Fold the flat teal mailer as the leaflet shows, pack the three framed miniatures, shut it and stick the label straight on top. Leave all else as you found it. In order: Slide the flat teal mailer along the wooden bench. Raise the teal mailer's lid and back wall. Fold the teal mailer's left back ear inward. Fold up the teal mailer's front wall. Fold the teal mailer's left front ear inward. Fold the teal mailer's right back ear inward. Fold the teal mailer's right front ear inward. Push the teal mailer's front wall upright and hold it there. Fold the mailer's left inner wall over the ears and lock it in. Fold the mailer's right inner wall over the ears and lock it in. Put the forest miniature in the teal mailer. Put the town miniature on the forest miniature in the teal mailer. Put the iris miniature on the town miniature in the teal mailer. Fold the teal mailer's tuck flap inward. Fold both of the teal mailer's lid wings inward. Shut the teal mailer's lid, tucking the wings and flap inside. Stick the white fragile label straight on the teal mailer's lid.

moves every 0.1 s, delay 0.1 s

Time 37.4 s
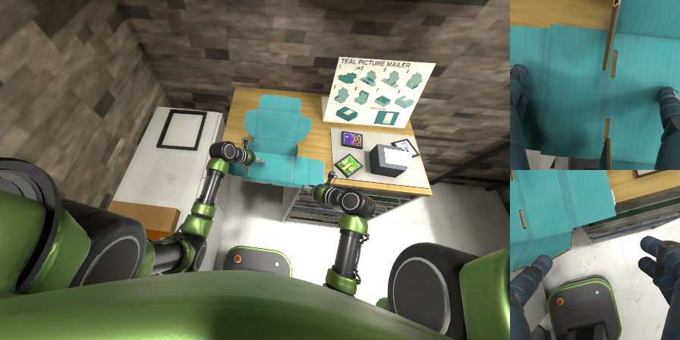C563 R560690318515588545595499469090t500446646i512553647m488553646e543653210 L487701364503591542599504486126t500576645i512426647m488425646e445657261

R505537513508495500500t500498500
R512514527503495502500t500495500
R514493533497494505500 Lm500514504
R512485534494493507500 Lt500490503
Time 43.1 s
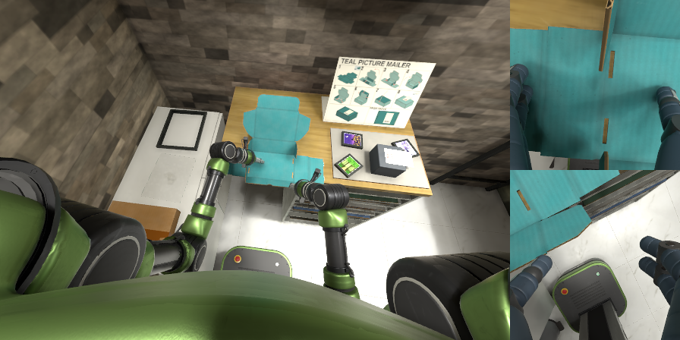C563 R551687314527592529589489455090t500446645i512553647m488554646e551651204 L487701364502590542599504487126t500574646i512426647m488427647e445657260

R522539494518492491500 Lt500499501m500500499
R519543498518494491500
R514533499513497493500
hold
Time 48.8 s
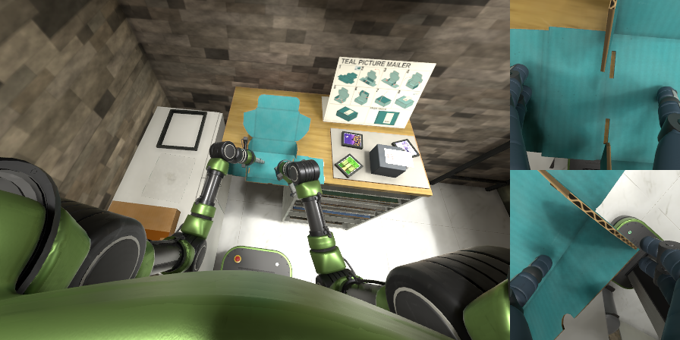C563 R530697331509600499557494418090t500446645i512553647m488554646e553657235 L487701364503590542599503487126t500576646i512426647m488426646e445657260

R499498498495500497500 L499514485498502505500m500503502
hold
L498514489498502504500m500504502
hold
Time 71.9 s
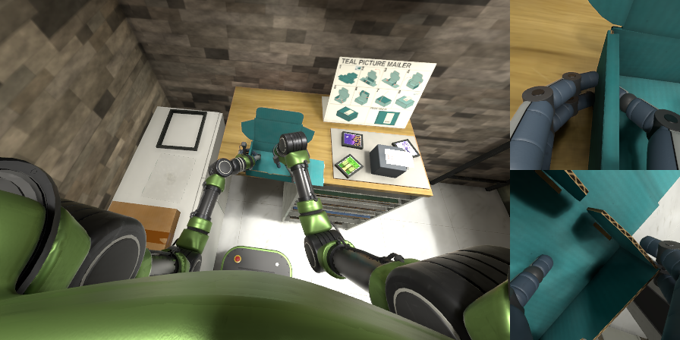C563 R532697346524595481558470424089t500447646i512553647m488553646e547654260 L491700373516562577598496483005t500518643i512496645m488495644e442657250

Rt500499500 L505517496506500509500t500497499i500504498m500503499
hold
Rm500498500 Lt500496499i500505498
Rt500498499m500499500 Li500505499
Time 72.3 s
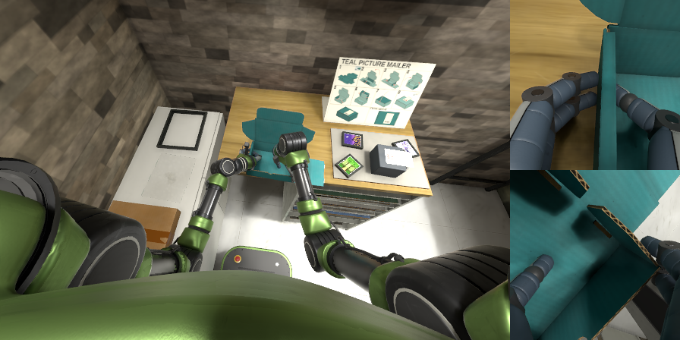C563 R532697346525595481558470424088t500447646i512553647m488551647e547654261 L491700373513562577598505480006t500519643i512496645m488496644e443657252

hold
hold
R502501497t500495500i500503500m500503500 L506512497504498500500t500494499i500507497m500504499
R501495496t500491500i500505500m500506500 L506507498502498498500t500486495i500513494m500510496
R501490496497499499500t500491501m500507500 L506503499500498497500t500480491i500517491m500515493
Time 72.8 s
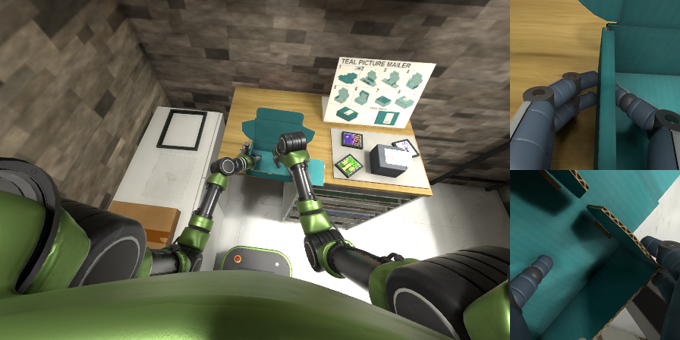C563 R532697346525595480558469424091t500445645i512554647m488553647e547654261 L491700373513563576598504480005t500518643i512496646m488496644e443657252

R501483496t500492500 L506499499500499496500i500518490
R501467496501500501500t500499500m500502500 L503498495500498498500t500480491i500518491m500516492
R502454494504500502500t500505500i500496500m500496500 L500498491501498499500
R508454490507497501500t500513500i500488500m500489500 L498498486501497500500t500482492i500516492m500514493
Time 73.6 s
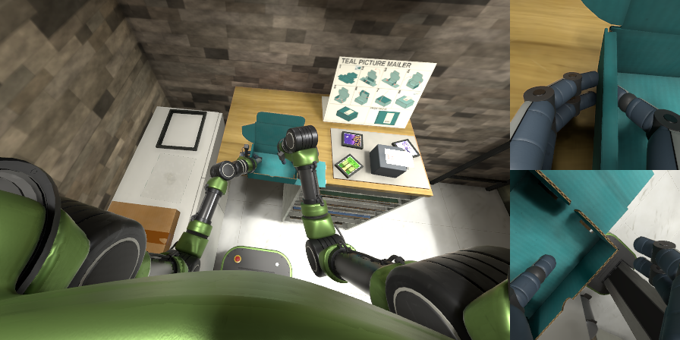C563 R536679341527596489563474426078t500451645i512545647m488547647e548655256 L491699368513564576599500483005t500518644i512496646m488496645e441657247

R536499486512482492500t500513499i500490499m500490499 L500499499499500500500t500502500i500497500m500497500
R535499486513482491500t500502500i500498500m500498500 L500498499499500500500t500503500i500496500m500496500
R535500485513482491500t500512499i500490499m500490499 L500498499499500500500t500515501i500479501m500480501
R534504483514482491500t500499500i500501500m500501500 L500498499499500500500m500480501
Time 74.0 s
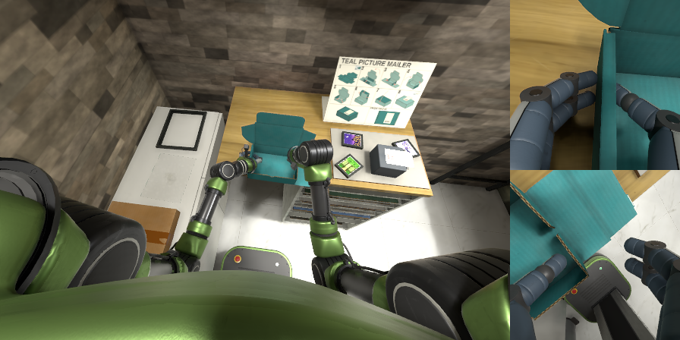C563 R549678337536593511576478439058t500462645i512537646m488538646e551657239 L491699368512565575599500484013t500522644i512492646m488492645e441657246

R533511480514483491500m500501500 L500495498498500500500t500508501i500484500m500484501
R532519476515484490500 L499477491491498501500t500500501i500492500
R532526473516485490500 L499458484484495502500t500496501m500496501
R531533470516486489500 L502449479480491502500t500496500m500498500
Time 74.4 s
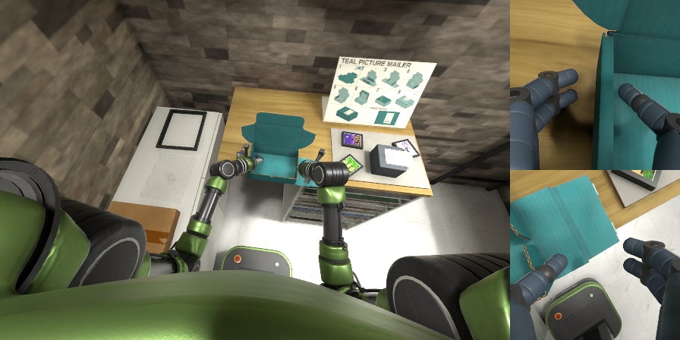C563 R559681332540586530584479449058t500462645i512537646m488537646e552656224 L491697367512567573599500484042t500533645i512474647m488474646e441657247

R529538468517487489500 L506453479479488502500
R526541470517490488500 L514467483480485501500
R523542474516494488500 L522481488482482500500
R519542481514500488500 L527491491483480499500
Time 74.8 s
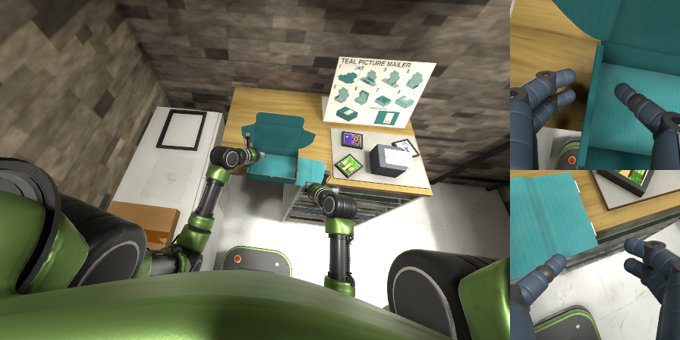C563 R569694322544572554588476459059t500462645i512537646m488538646e545649199 L493682361502583555600500498040t500529645i512472647m488472646e444657254

R514540487512504489500 L530496492484479499500t500501500i500498500m500498500
R508528492509505492500 L528502493485478499500
R504515496 L526509494486478498500t500504500i500496500m500496500
L520520497486478497500t500510500i500490500m500490500
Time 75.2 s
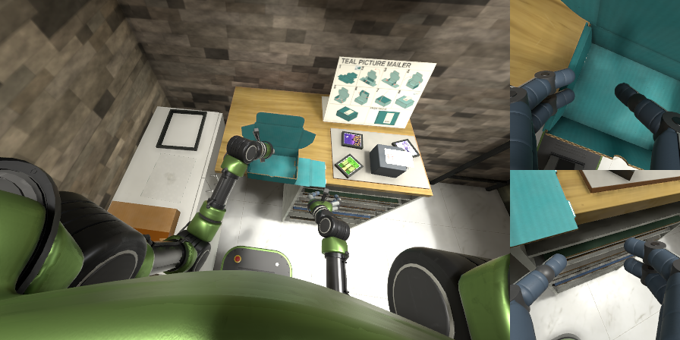C563 R574705318553560560584472454059t500462645i512537646m488538646e544647194 L501681358492591541598500518042t500530645i512471647m488471646e448656261

L514531499487478497500t500504500i500496500m500496500
L508540501488479496500t500510500i500490500m500490500
L505543501489481496500t500513500i500487500m500487500
L503539501492486497500
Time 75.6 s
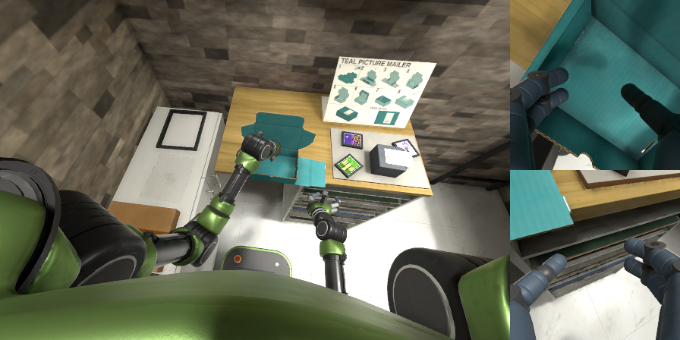C563 R574706318555558561583472452059t500462645i512537646m488538646e544646193 L507691357487597522590502544060t500539645i512462647m488462647e453655267

L501532501495491498500
L500524500
L500519499
L499515498500499500500
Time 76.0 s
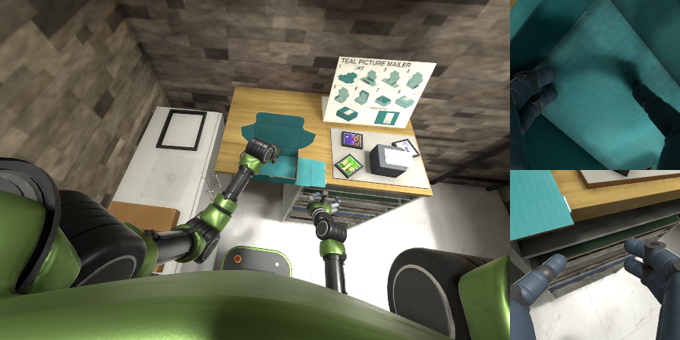C563 R574706318554558561583472452059t500462645i512537646m488538646e544646193 L508700358487598515585503553078t500547645i512453647m488453647e453655268

hold
Lt500503501
Lt500504501m500501502
hold
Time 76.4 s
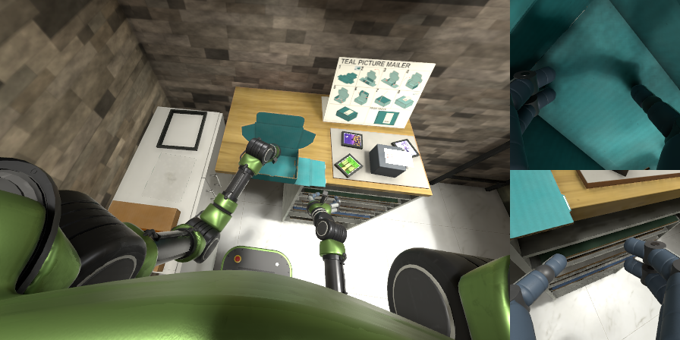C563 R574706319555558561583472452059t500462645i512537646m488538646e545647195 L509701359488598515585502553078t500546645i512452647m488451645e454655270

Lt500505501
Lt500506501
hold
R501501503 Lt500507500m500502502
L498515498
Lt500507500
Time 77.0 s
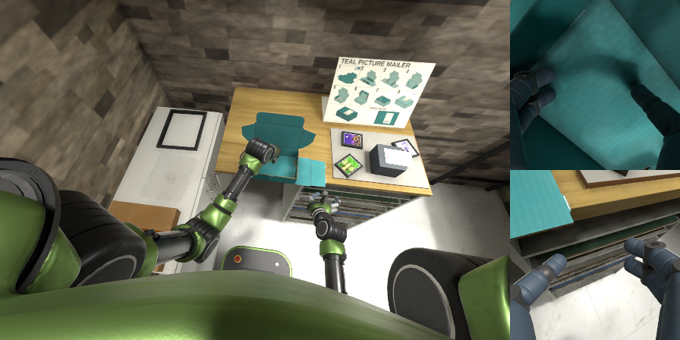C563 R574706319555558561583472452059t500462645i512537646m488538646e545647195 L508701359488598515585502553078t500547646i512452647m488452646e454655270

Lt500507500m500501502
R500501502 Lt500508501
hold
Lt500509500m500501502
R502501505 Lm500501502
R505501512501500499500
R509501519502500499500
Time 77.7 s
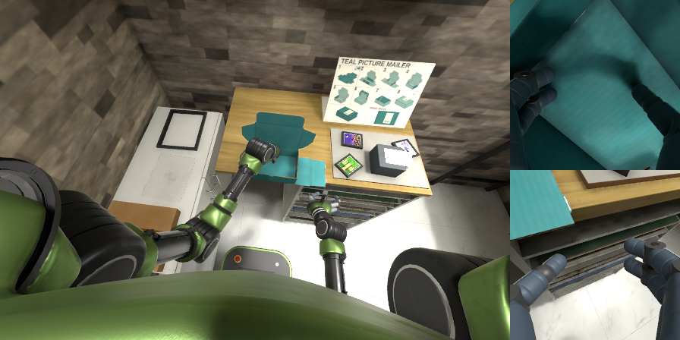C563 R575706319555558561583472452059t500462645i512537646m488538646e545647196 L508701359488598515584502553079t500548646i512452647m488453646e454655270

R510499523502499500500 Lt500508500m500500502
R509493522
R505481516500498502500 Lt500508499
R501470511498497503500
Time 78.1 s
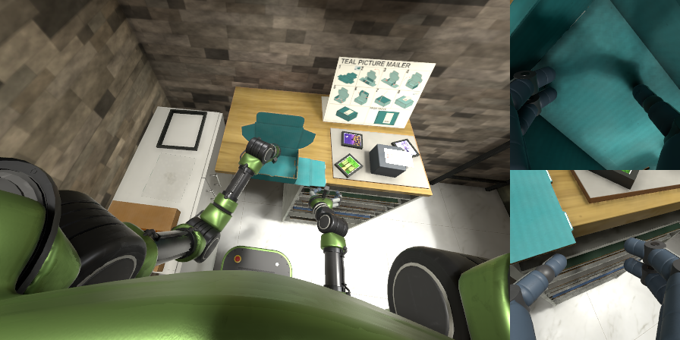C563 R577706325554556562583473452059t500462645i512537646m488538646e544649201 L508701359488598515584502554080t500549646i512452647m488452647e454655270

R498463508496494506500
R494462509495492509500t500499500
R491463511494489512500t500499501 Lt500500501i500501500m500501501
R487465514494486514500t500498501 Lt500493501i500504500m500504500
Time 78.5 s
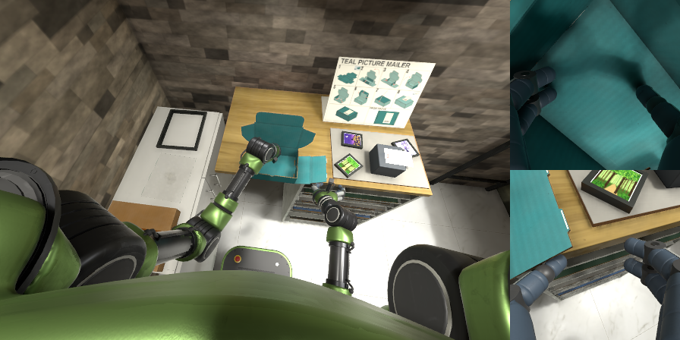C563 R576694328546563563588477459059t500462645i512537646m488538646e542651204 L508701359487598514584503554083t500552645i512452647m488452647e454655270

R483468516495485516500 Lt500489500i500507500m500507500
R479472517496484517500
R475476518498485517500 Li500502500m500506501
R472480520498486516500 Lt500494501i500498500m500505501
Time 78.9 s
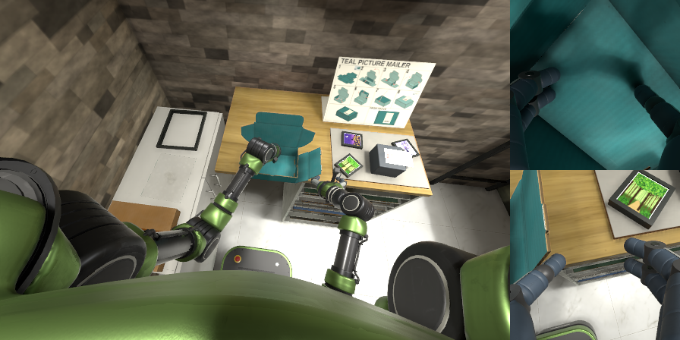C563 R571686332526571565596489474060t500460646i512537646m488538646e541653211 L509701359488598515584502555078t500550645i512458647m488451645e454655270

R469483521498488514500 Lt500496501i500497500m500504501
R467487523498491511500 Lt500497501i500497500m500503501
R465490523498493509500 Lt500498501i500497500
R466494525499494508500 Lt500499501m500502502
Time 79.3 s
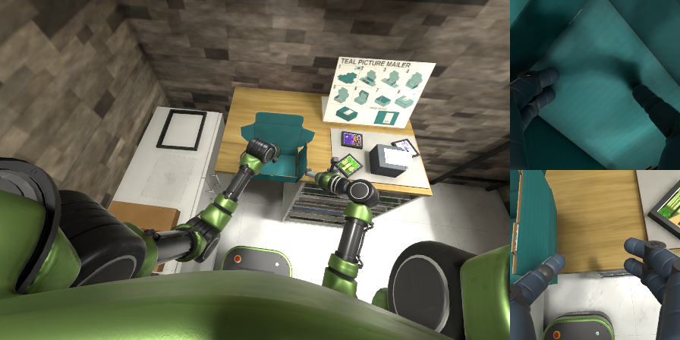C563 R561680338505575566599505488060t500460646i512537646m488538646e545655220 L508701359488598515584502554078t500548645i512456647m488451645e454655269

R468499527499494507500t500501500 Li500498500
R472504530501495506500
R475511532502497504500
R478517532503498502500t500497500
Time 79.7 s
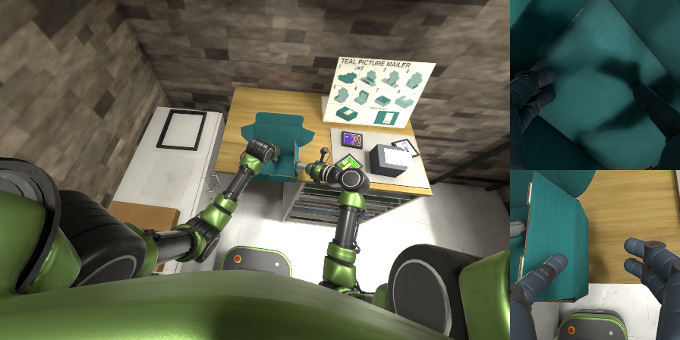C563 R551679346494575566599512494057t500463646i512537646m488538646e549657228 L508701359488598515584502554079t500549645i512454647m488452645e454655269

R481524531504500500500t500495500 Li500499500
R486524526504501498500t500495500 Lt500500501
R491518517t500496500 Lm500501501
Rt500497500
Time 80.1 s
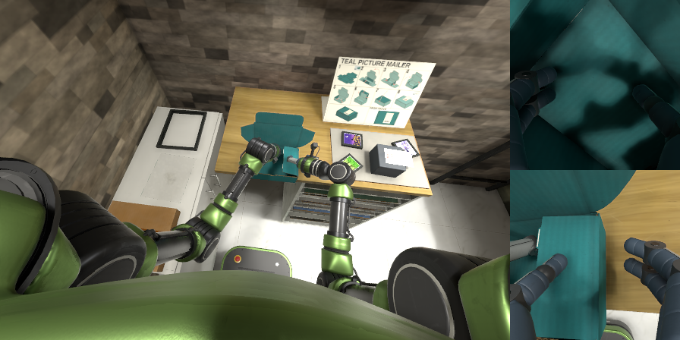C563 R544685357493572569599513496060t500461645i512537646m488538646e551657234 L509701359488598515584502554079t500549645i512453647m488452645e454655269

hold
hold
hold
R499504503500500499500t500500501
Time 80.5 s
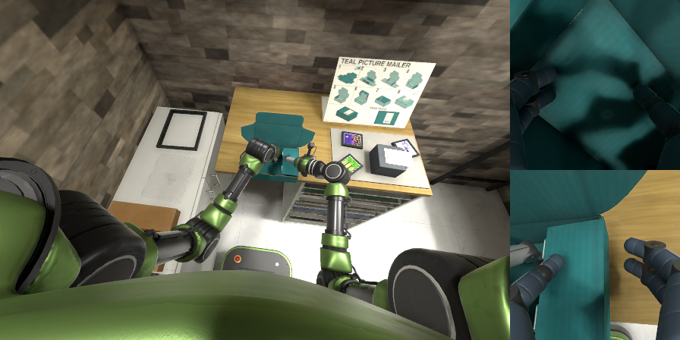C563 R543687358494572569599513496061t500459645i512537646m488538646e551657234 L509701359488598515584502554080t500549645i512453647m488452645e454655269

R497506505501499498500t500506500i500495500m500495500
R496507507501499497500t500515498i500489499m500489499
R496508507502500496500t500518496i500487498m500486498 Lt500499500
R497511506502503495500t500524493i500482496m500481496
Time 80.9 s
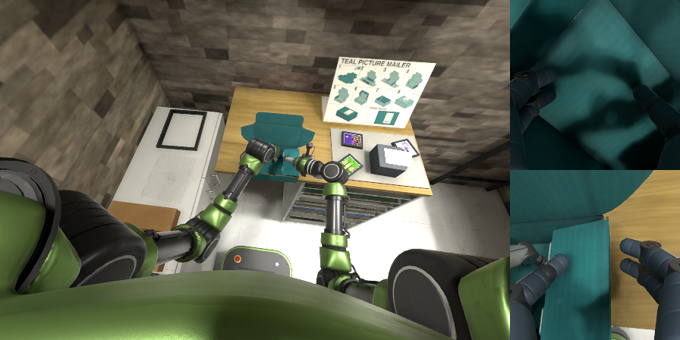C563 R543688360494571570599511497046t500468645i512531646m488531646e552657235 L509701359488598515584501554080t500549645i512453647m488452645e454655269

R497514503502505494500t500520494i500483496m500483496
R498516501502506493500t500511498i500490498m500490498
R498517500502506493500t500505501i500493500m500493500
R498519500502505494500t500501502i500495501m500495501
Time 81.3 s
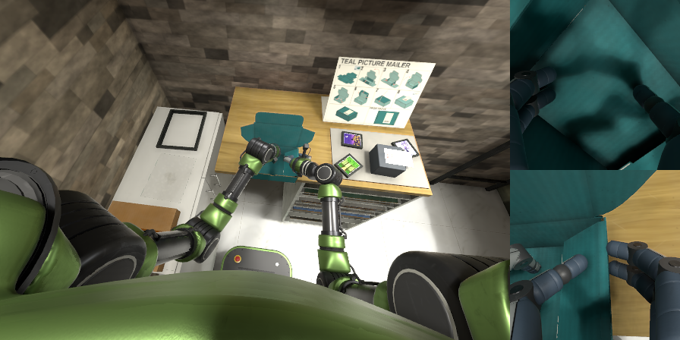C563 R542691361503569572600505492018t500484640i512519643m488519644e551657234 L508701359488598515584502554080t500549645i512453647m488452645e454655270

R499519500502504495500t500502501i500493499m500493499
R500520500502503497500
R501519500502501499500t500500501i500496499m500496499
R501517501502500500500t500499500i500499500m500499500
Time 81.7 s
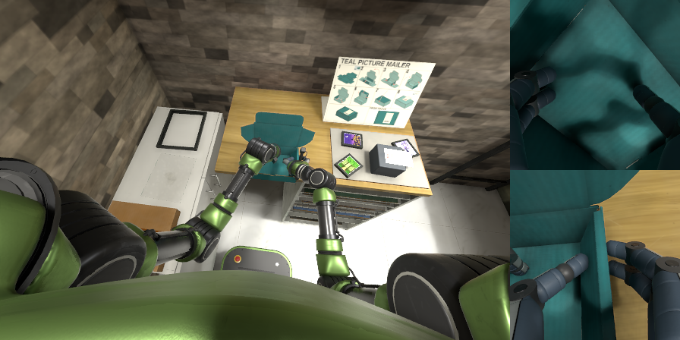C563 R543695361510566574599500487015t500485642i512518644m488518644e552657232 L508701359488598515584502554080t500549645i512453647m488452645e454655270

R501515502502500500500t500496503i500502502m500501502
R501512503502500500500t500507498i500494499m500494499
R502507504t500518493i500486496m500486495
R503504504t500522490i500483494m500483494
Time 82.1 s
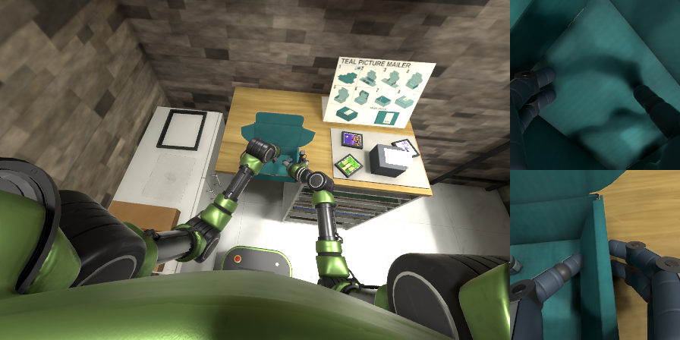C563 R543698361510564576599500487020t500482643i512519645m488519646e552657231 L509701359488598515584502554080t500549645i512453647m488452645e454655270

R504504504m500483494
R505504504
R505504505500500500500i500484494
R505503505500500501500
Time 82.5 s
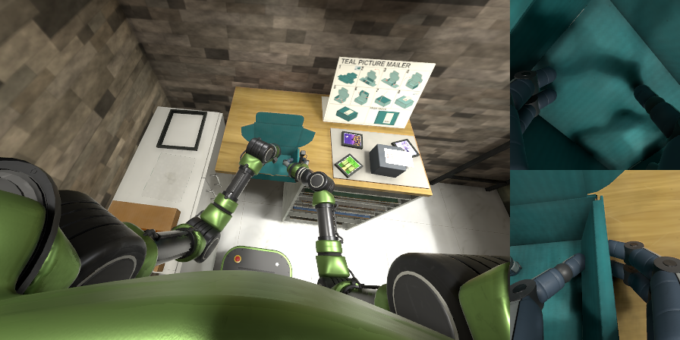C563 R543698361509564576599500487016t500484642i512517645m488517645e552657231 L509701359488598515584502554080t500550645i512453647m488453645e454655270

R506502506501500503500
R506501506501500505500
R506500506501501506500
R506499507501501506500
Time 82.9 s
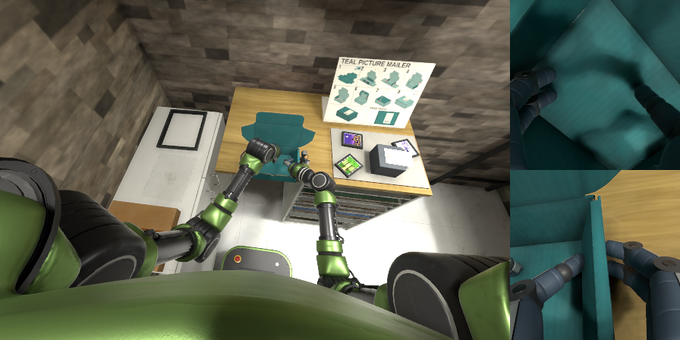C563 R544698362507564577599504488015t500484642i512516645m488516645e552657232 L509701359488598515584502555080t500550645i512453647m488453645e454655270

R505499507501500505500t500520491i500488495m500487495
R504498506501500504500t500519492i500488496m500487495
Rt500515494m500487496
Ri500490497
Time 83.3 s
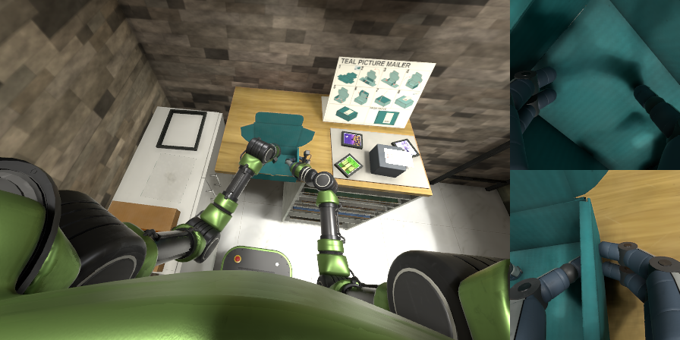C563 R545698362503564577599510488004t500490641i512511643m488512643e551657232 L508701359488598515583502555080t500550645i512453647m488452645e454655269

Ri500489496m500486495
Rt500517492
hold
R501500504501500498500t500513495i500492498m500489497
R501504503502500495500t500509497i500495499m500492498
R500508503502500492500t500507497i500497499m500493498
R500511501502500491500t500506498i500498499m500495498
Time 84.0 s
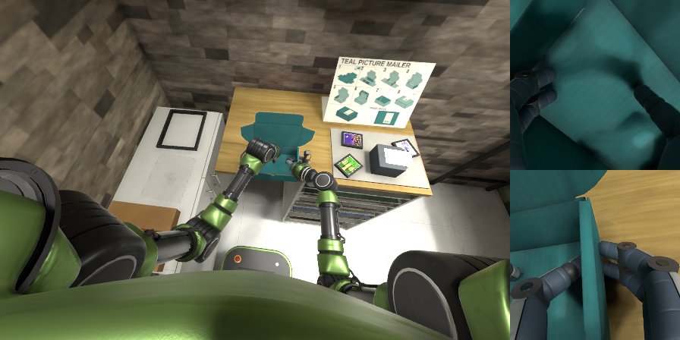C563 R545698362505563578599507488004t500490642i512511644m488512645e551657232 L509701359488598515583502555080t500550645i512453647m488453645e454655269

R500514501502501490500t500505498m500496499
R500517500502500490500t500504499i500499500m500498500
R500519500502501491500t500503500i500498500
Ri500498500
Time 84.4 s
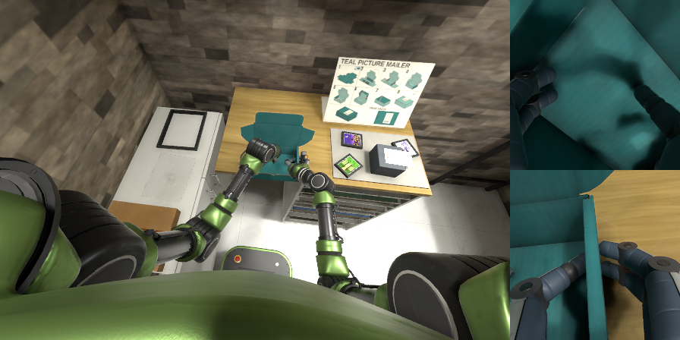C563 R545699363511561579599498488005t500489642i512512644m488512644e552657232 L509701359488598515584502554080t500550645i512453647m488454645e454655270

Rt500503500
Rt500503499i500499500
Rm500499500
hold
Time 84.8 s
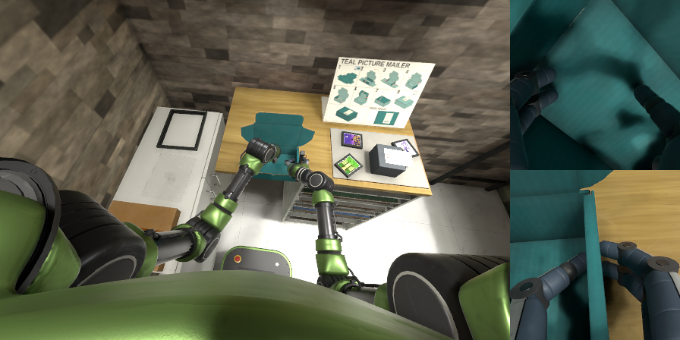C563 R545700363513563577599494488006t500488644i512511645m488511644e552657233 L509701359488598515584502554080t500550645i512453647m488454645e454655270

R499514501t500508497i500496498m500496499 L497511498
R499510502505500500500t500516493i500490496m500490496 L497497498
R499506501503500502500t500521489i500485493m500486493 L498480498499501501500t500495501i500503500m500502502
R499501502502501504500t500521489m500486494 L500459498501503501500t500490500i500506499m500503501
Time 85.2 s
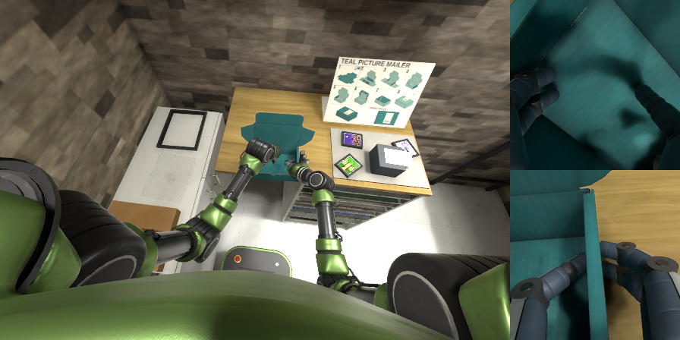C563 R545700362512564576599495489004t500489643i512510644m488510644e552657232 L508700358487598514584503554078t500549645i512453647m488454646e454655269

R501497503502501505500 L502442498504505500500t500488499i500510499m500510500
R510496509502501504500i500485494m500485494 L498441496505507500500t500484498i500513499m500513499
R520496517m500485493 L489447495506510500500t500503500i500497500m500498500
R528497522t500518491i500487495m500486494 L474461495505514501500t500508501
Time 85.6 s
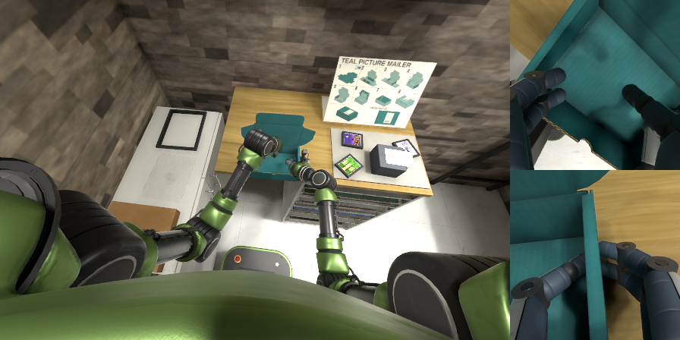C563 R546699363509565576599500488004t500489643i512510644m488510645e551657232 L508683357488598519587501549054t500535644i512464646m488464646e454655268

R531498524502501500500t500513495i500491497m500490496 L459474494505517501500
R531499524 L448485495504520501500
R531499524t500513494 L442491494504521501500
R531499524500501500500 L439493495504522501500
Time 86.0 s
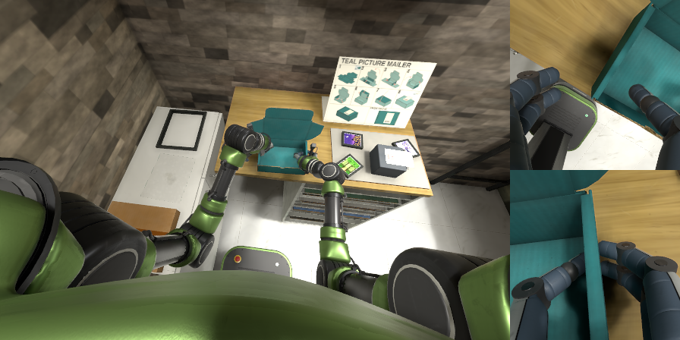C563 R557699372510564577599500487004t500489644i512510645m488511645e553657242 L492674355493596527596499529071t500545645i512456646m488457646e448656263

R532499525 L439494495505523501500
R532500525 L439494495505523502500
R531500524t500510495i500493497m500492496 L442494495504522502500
R522500517t500503499i500498499m500497499 L458495496503515501500
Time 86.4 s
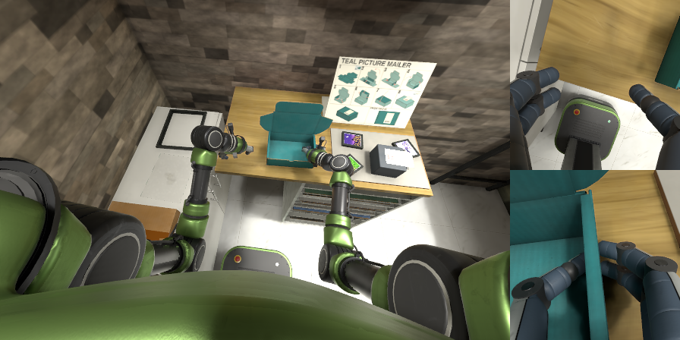C563 R568699380510564576599500487004t500489643i512510645m488511645e556655252 L473672354499594533600499503072t500545645i512456646m488457646e443657258

R512499509t500499500i500501500m500501500
Rt500498500i500502500m500502500
Rt500497500i500503500m500503500 L498500499500501501500
Rt500496500i500504500m500504500
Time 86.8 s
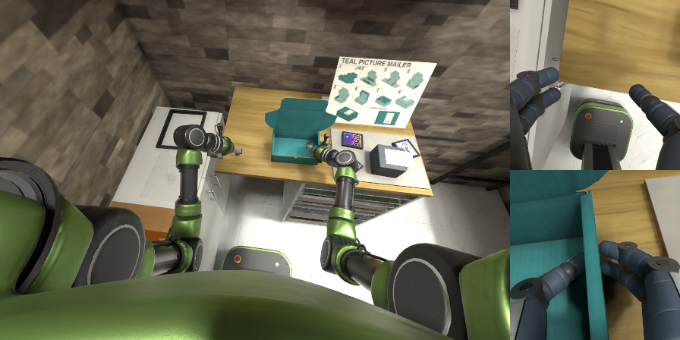C563 R571699382510564576599500486009t500487644i512512645m488513645e558655255 L467672354502594534600499496072t500545645i512456646m488457646e443657258

Rt500488501i500511501m500511501
Ri500511501m500511501
Rt500491501i500509501
hold
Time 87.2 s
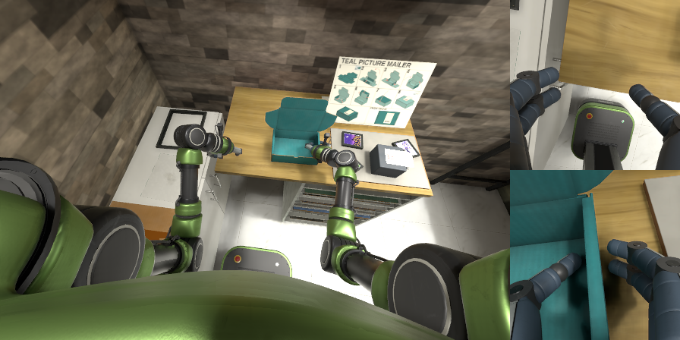C563 R571699383510564576599500486029t500476645i512522646m488523646e558655255 L467672354501594534600500496072t500545645i512456646m488457646e443657258

R500497498t500496500i500505500m500505500
R499486494497500500500t500492500i500508500m500508500
R499473491493500500500
R499462488491500501500i500505500m500505500
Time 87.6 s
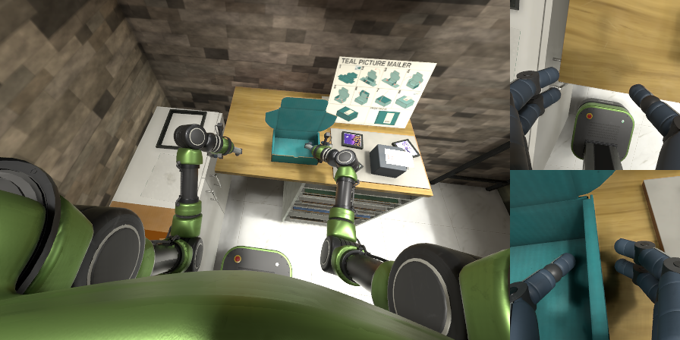C563 R571697382510565575599500486043t500469645i512529646m488530646e558655255 L467672354501594534600500496072t500545645i512456646m488457646e443657258

R501459486490500501500t500496500i500504500m500504500
R508460482489501501500t500489500i500511500m500511500
R516462478489500501500t500489500i500511500m500511500
R527465472488500502500i500509500
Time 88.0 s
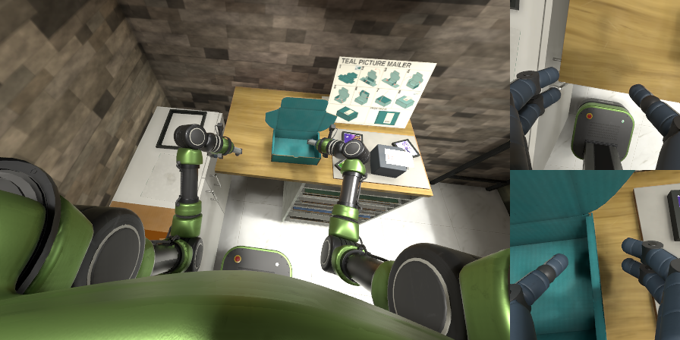C563 R572684377510573567599500486060t500460645i512538646m488538647e558655255 L467672354501594534600500496072t500545645i512456646m488457646e443657258

R536468468488500502500
R543470464488500502500
R543473465489500501500
R532480474492500501500
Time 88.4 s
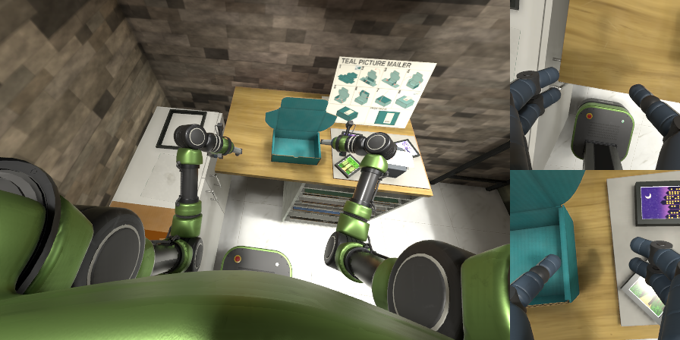C563 R583674366508582557599500486071t500455645i512544646m488543646e561654257 L467672354501594534600500496072t500545645i512456646m488457646e443657258

R517489485
R506496494
hold
hold
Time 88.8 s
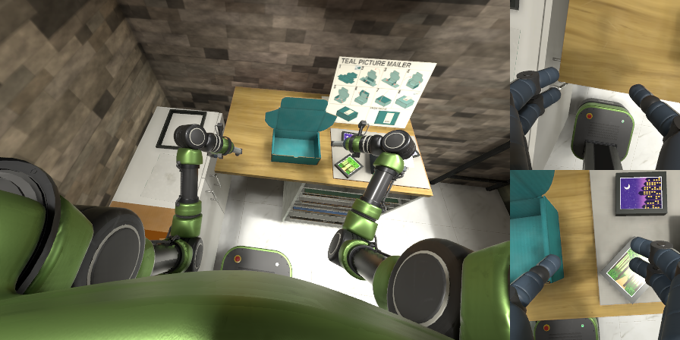C563 R589671361507585553599500486071t500455645i512544646m488543646e564653258 L467672354501594534600500496072t500545645i512456646m488457646e443657258

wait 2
R500499498 L500499498
R499498497 L499499497
L499499497
hold
